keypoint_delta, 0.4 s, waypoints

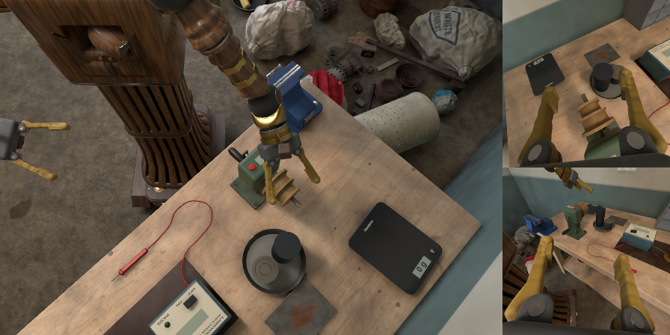R -433 766 315, 94 30 -14, -23 28 -93, 100. L 98 797 239, 33 59 -74, -89 -8 -46, 100. Camera 1057, 0 94 34, 100 0 0

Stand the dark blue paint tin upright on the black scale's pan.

R500500500500501500500500500 L463537367595542538517526627
